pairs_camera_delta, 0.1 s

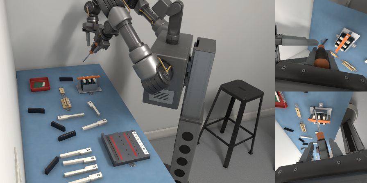R -261 -275 1660, 1 100 4, 77 -3 64, 48. L -251 -250 1652, -57 45 69, 31 89 -33, 29. Base. Camera 892, 9 -86 -50

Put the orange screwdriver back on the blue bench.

R: position x=+0 y=+22 z=+1 rotation rx=-0.1 ry=-0.3 rz=+0.1 | L: position x=+1 y=+0 z=+0 rotation rx=+0.1 ry=-0.1 rz=-0.1 grip=-29 | base forward=+0 left=+0 turn_left=+0.0
